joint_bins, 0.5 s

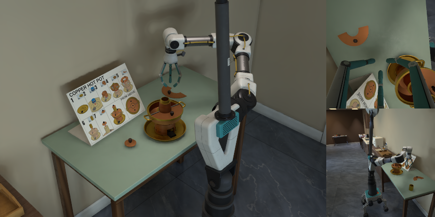R joints 129 54 -107 109 110 -92 -79, 573 -271 174, 0 1 -100, -67 74 1, 40, tips 0 -26 199, 23 13 200, -23 13 199. Torso joints 250. Base. Camera -800 1259 1449, 56 -60 -58, -73 -68 0

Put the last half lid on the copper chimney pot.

97 118 120 66 109 144 34 57 128 128 128 128 128 128 128 128 128 128 128 128 128
